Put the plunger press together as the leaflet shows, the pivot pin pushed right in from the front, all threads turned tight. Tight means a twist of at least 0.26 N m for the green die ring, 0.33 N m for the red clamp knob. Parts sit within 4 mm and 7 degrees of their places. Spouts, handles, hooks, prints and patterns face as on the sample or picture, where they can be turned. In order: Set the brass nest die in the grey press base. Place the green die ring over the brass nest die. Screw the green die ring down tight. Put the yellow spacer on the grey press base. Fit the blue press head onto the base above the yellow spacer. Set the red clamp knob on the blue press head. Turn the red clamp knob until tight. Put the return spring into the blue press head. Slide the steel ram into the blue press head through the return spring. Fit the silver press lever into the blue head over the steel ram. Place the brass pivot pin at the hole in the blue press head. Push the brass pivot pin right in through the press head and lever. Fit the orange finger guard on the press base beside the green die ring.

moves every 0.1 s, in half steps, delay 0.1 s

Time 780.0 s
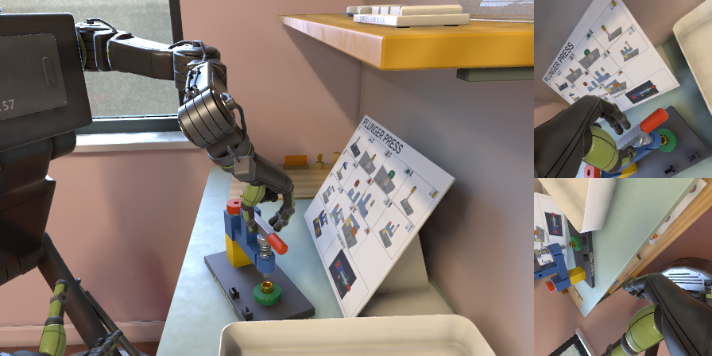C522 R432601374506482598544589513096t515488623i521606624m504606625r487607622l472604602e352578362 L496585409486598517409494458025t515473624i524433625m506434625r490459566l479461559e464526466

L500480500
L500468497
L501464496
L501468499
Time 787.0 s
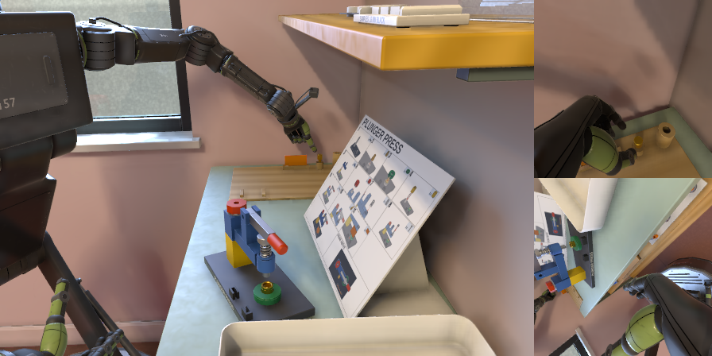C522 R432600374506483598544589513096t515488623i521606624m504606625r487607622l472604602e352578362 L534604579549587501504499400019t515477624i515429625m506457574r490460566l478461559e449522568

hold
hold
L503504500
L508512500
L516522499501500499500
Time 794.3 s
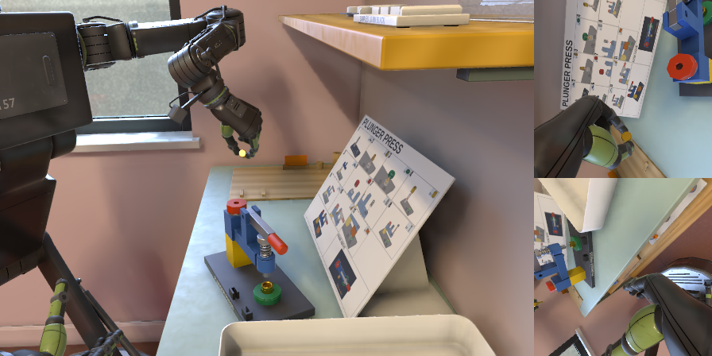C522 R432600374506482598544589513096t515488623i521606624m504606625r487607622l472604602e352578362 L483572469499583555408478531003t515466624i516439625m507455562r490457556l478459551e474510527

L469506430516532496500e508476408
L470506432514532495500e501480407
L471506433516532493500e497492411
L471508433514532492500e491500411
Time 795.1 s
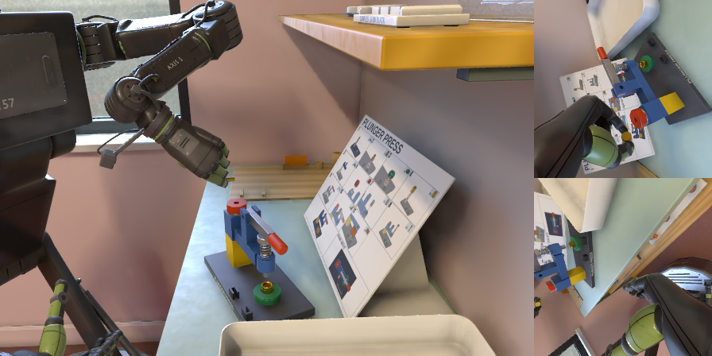C522 R432601374506482598544589513096t515488623i521606624m504606625r487607622l472604602e352578362 L473576439538567564430475567003t515466624i516439625m507455562r490457556l478459551e474507488

L478516435511534489500
L483520436510534487500
L487524438509532486500
L497528442507532487500
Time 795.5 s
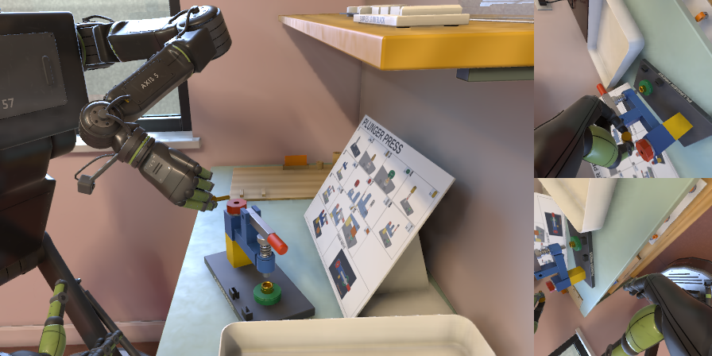C522 R432601374506482598544589513096t515488623i521606624m504606625r487607622l472604602e352578362 L470580424558557558446473580003t515466624i516439625m507455562r490457556l478459551e468509473

L504530449507530487500
L510522470504520490500
L516512490503512494500
L511506500
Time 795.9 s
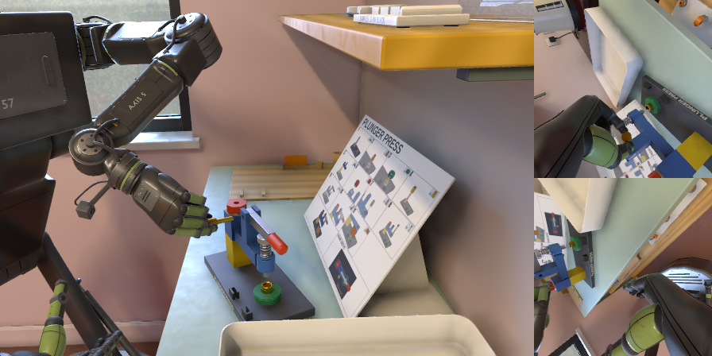C522 R432601374506482598544589513096t515488623i521606624m504606625r487607622l472604602e352578362 L471586414572549549459473587003t515466624i516439625m507455562r490457556l478459551e464513465

hold
hold
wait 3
L500498506
hold
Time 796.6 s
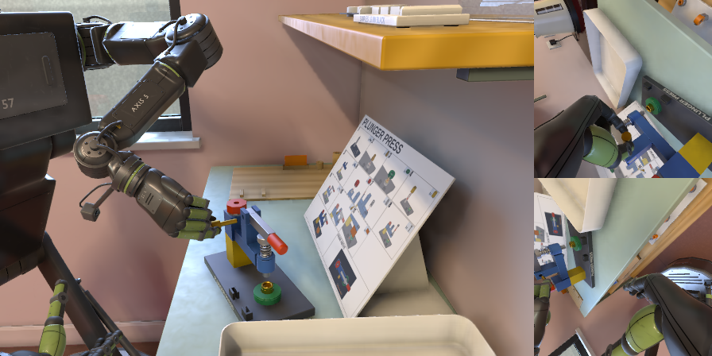C522 R432601374506482598544589513096t515488623i521606624m504606625r487607622l472604602e352578362 L472586414573548548460473588003t515466624i516439625m507455562r490457556l478459551e464513465

hold
hold
L503496506e506504509
L507496507500502497500e507514510
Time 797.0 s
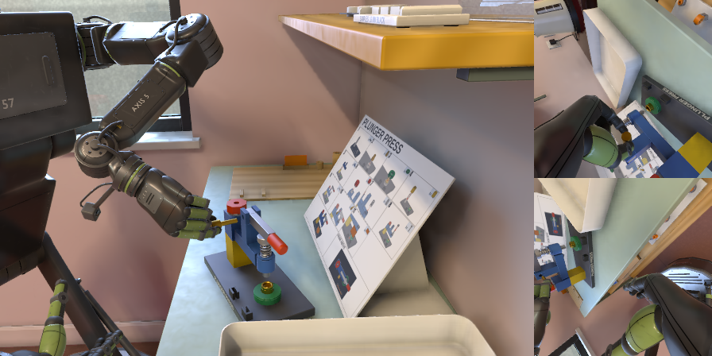C522 R432601374506482598544589513096t515488623i521606624m504606625r487607622l472604602e352578362 L473586414573548548460473588003t515466624i516439625m507455562r490457556l478459551e464513465

L508496509e508516511
L507496510e508512511
hold
hold
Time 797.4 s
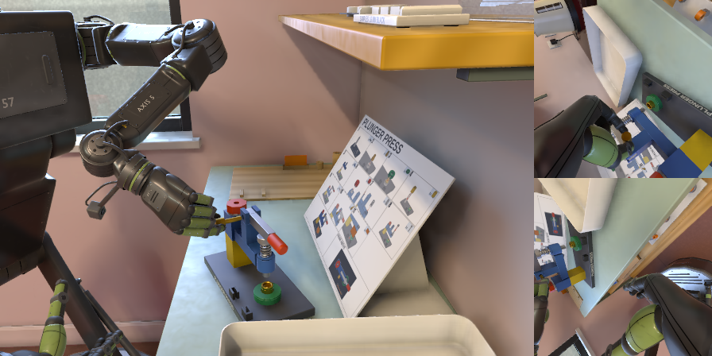C522 R432601374506482598544589513096t515488623i521606624m504606625r487607622l472604602e352578362 L474586415574547548460473588003t515466624i516439625m507455562r490457556l478459551e466516468

hold
hold
L504498504t502483494
L508498506t503482493i503516494
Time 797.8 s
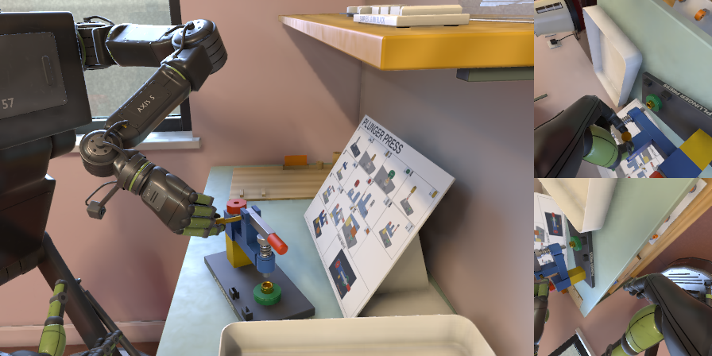C522 R432601374506482598544589513096t515488623i521606624m504606625r487607622l472604602e352578362 L474586415574547548461473588003t515466624i516439625m507455562r490457556l478459551e466516468

L508496506
L506496506i503517494
L503498506501500499500
hold
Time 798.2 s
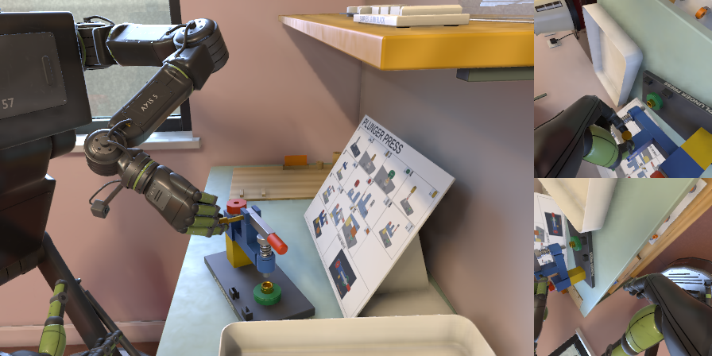C522 R432601374506482598544589513096t515488623i521606624m504606625r487607622l472604602e352578362 L476586416574547548461473588003t517465623i516439625m507455562r490457556l478459551e467516470

Lt500483494
hold
L503498506t500481493i503520492
L506498509t501479492i504522491
L508498509t501478491
L511498511i503523490
L513498510
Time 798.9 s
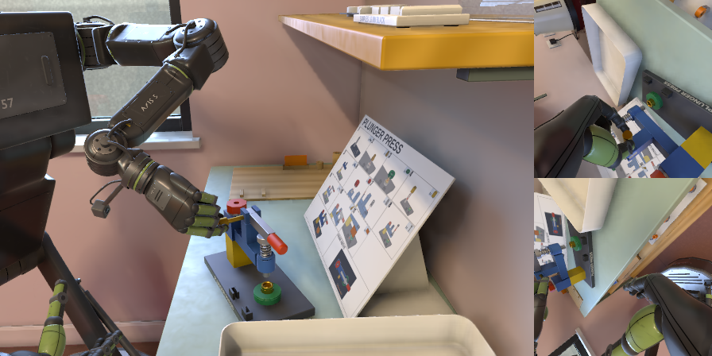C522 R432600374506482598544589513096t515488623i521606624m504606625r487607622l472604602e352578362 L476586416574547548461473588002t518464623i520439625m507455562r490457556l478459551e467516470

L513498510
hold
hold
L515498513
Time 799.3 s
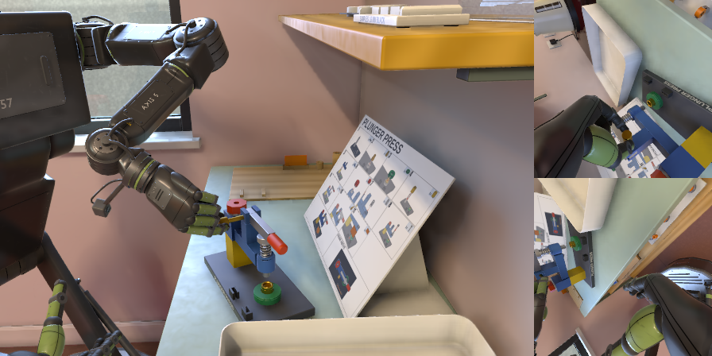C522 R432601374506482598544589513096t515488623i521606624m504606625r487607622l472604602e352578362 L476586416574547547461473588002t517464623i518439625m507455562r490457556l478459551e467515470

L517498514
L517498514
hold
hold
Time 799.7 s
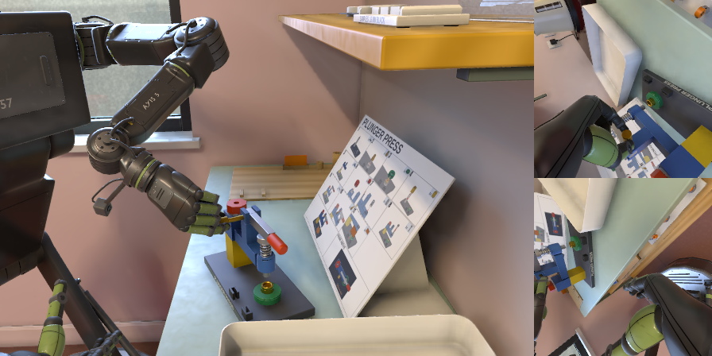C522 R432600374506482598544589513096t515488623i521606624m504606625r487607622l472604602e352578362 L477586417574548547462473588002t517464623i517439625m507455562r490457556l478459551e468515471

L515500510511498503500t502478491i503524490
L515502507521498507500t502477490i503525489
L514500506525498509500t502476490
L514500509522498509500
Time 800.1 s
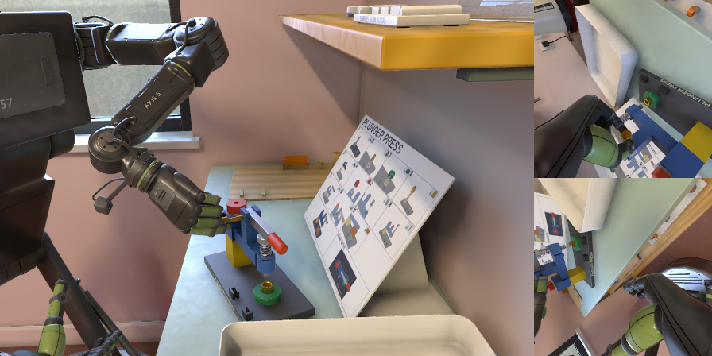C522 R432600374506482598544589513096t515488623i521606624m504606625r487607622l472604602e352578362 L477586416573546550463465586002t518464623i515439625m507455562r490457556l478459551e467515470

L514498512503498500500t500476490
L512498516479498490500
Re501500499 L511498517468498484500e515522530
L512498519466498483500t498476490i505525489e514530528
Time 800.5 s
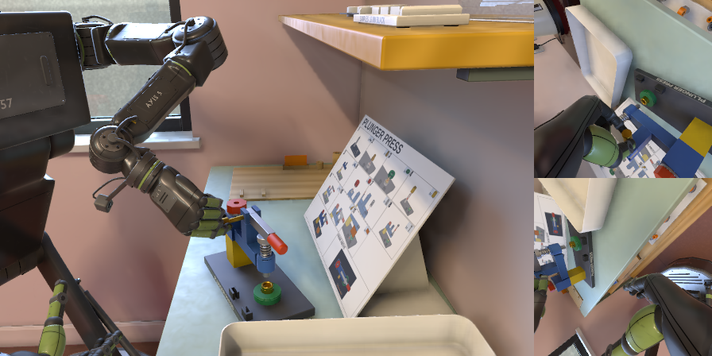C522 R432601374506482598544589513096t515488623i521606624m504606625r487607622l472604602e352578362 L477586416572546551463463585002t519464623i515439625m507455562r490457556l478459551e467515470

L514500517466498483500e512526527
L512500516471498484500e507516516
L513500513490498493500e503502506
L515498510513496504500e500496500
